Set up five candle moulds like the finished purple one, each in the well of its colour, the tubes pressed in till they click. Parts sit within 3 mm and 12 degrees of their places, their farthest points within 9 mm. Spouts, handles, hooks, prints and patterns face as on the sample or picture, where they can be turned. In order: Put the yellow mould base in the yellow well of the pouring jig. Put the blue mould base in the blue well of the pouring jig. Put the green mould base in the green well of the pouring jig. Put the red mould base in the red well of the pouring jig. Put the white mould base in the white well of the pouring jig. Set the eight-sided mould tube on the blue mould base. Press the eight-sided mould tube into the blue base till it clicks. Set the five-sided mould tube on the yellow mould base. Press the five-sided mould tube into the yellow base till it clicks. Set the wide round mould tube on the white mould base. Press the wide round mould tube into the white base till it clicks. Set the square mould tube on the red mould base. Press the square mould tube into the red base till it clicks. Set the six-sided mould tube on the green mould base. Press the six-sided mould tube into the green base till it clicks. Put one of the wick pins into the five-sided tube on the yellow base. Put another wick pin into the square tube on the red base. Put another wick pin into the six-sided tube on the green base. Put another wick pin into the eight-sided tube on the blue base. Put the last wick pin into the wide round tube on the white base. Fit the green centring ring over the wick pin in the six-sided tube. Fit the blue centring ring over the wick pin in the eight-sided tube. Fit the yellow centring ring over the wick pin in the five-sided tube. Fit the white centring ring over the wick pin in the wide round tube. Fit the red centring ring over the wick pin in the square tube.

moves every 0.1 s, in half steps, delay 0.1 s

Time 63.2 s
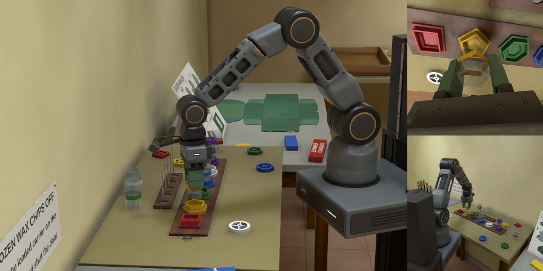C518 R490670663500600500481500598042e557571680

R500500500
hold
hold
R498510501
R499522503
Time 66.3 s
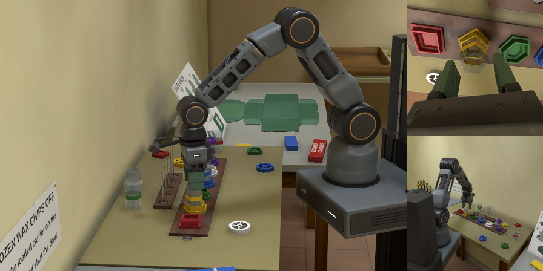C518 R490669663499600499481501598050e558570680

hold
hold
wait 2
R500502500
R500506500
R500512500
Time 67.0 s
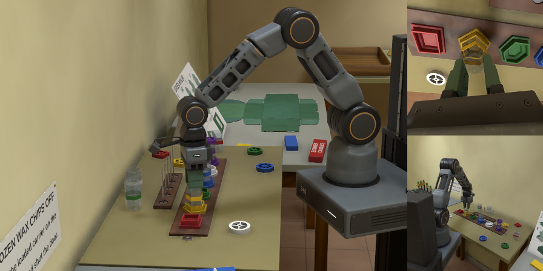C518 R490669663499600499481501598027e558571680

R500516500
R500524500
R500534500
R500538500
hold
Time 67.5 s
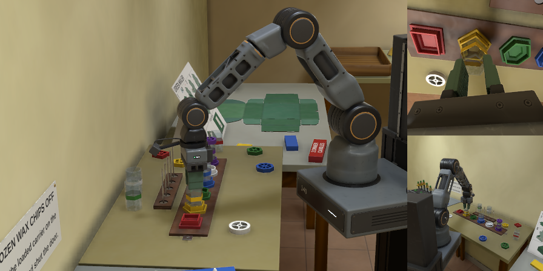C518 R490670663499600499481501598027e557571680

R500530500
R500518500
R500506500
R500496500
R500492500
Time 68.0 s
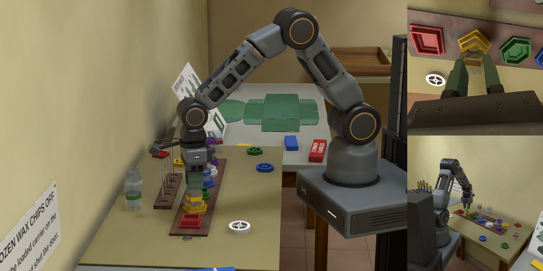C518 R490670663500600499481501598027e557571680

hold
hold
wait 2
R500500500500500500528
hold
hold
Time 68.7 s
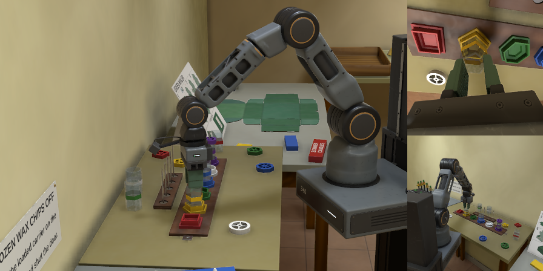C518 R490669663500600499481501598027e558570680

hold
hold
hold
hold
hold
R500510500
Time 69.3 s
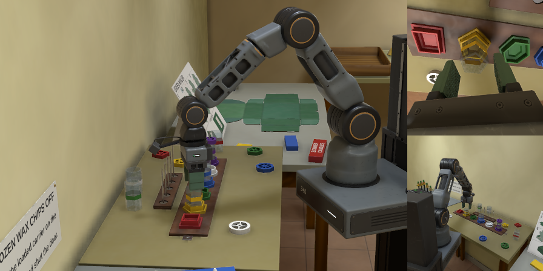C518 R490669663500600499481501598055e558570680

R500530500
R500536500
R498528501
R501516502
hold
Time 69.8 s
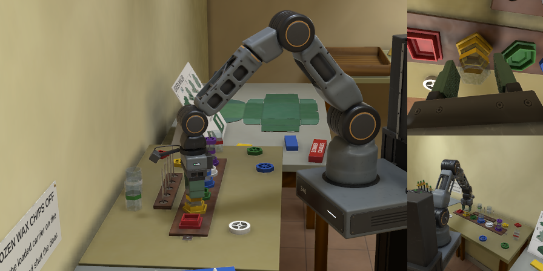C518 R490675663500600499481500598055e555573680

R500500500
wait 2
R500500500500500500460
R500500500500500500460
R500500500500500500460
hold
R500500500500500500460
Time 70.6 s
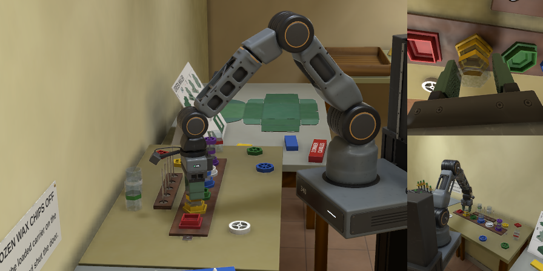C518 R490676663499600499481500598042e554573679

R500500500500500500490
R500498500500500500490
R500494500500502500490
R500494500
R500496500
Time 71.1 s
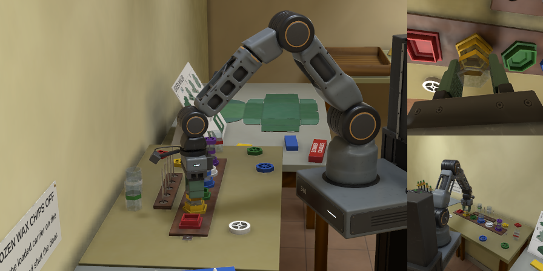C518 R490675663500600499482500598042e555573680

hold
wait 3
R500504500
R500508500
hold
R500502500
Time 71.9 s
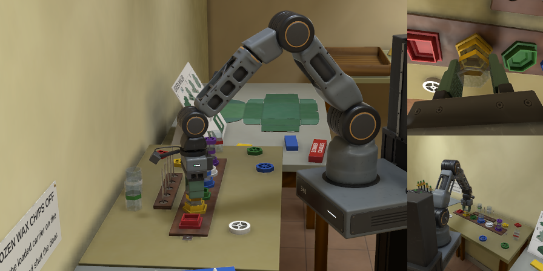C518 R490676663499600499482500598042e554573679

hold
hold
R500502500500500500522
hold
hold
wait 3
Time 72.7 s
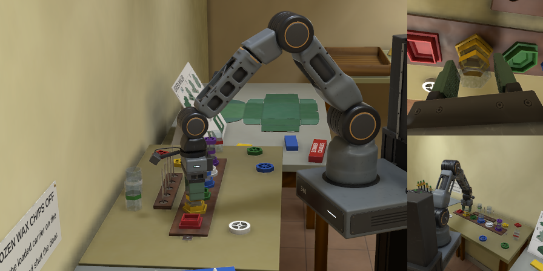C518 R490676663499600499482500598064e554573679

hold
hold
R500494500
R500484500
R500474500
R500464500
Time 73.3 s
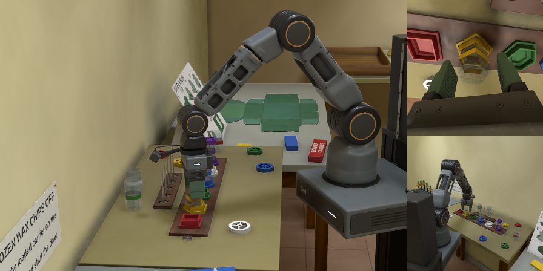C518 R490673663499600499482500598064e556572680

R495450503
R486436511500506500500
R468436528499510498500
R444448547499512498500
R428466562500514500500
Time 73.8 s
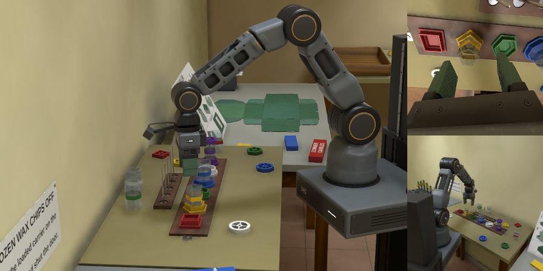C518 R483658669500600499488501599064e558570683

R419484567500514500500
R418496570500514500500
R418504570503514501500
R418508570503514501500
R419514567500514500500
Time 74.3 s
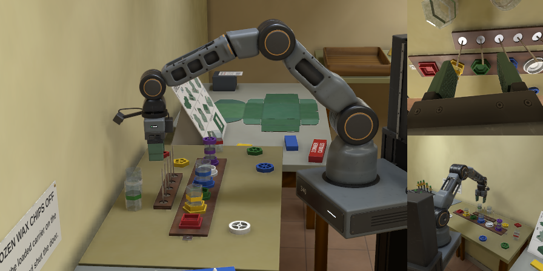C518 R462656686500600499500501600064e545579688

R427524560498512501500
R441536549501512502500
R461542533501512502500
R481538516501512502500
R493524504
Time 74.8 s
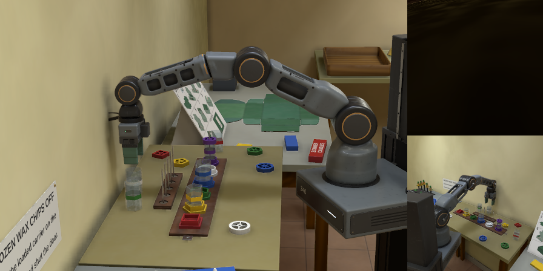C518 R447665700500600499513501599064e530599695

R497510499
hold
R500500500
hold
R500512500
R501536497
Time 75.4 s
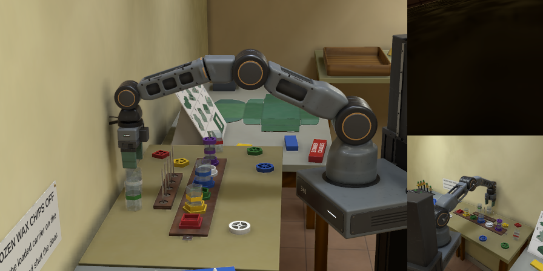C518 R446667700499600499514501599064e530600695

R501550497
R499546498
R499530498500502500500
R500512500
hold
